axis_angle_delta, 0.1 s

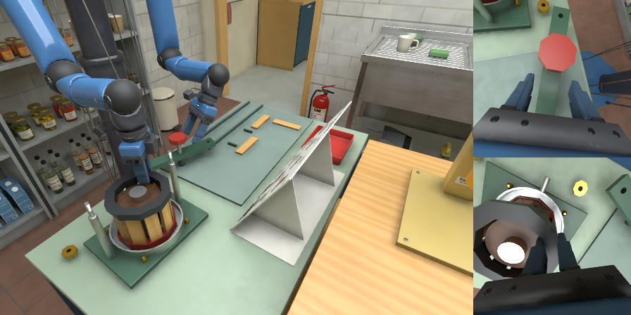R 577 -89 949, 0 0 -100, -82 57 0, 22. L 418 128 911, 1 -54 -84, -100 -2 0, 60. Base. Camera 1174 -204 1420, -66 45 -60, 57 82 -1

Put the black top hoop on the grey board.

right position: 0.0 0.0 1.0; rotation: 0.41 -0.45 0.79 0.1; gripper: 1.2
left position: -0.1 1.6 0.9
base: 0.0 0.0 0.0
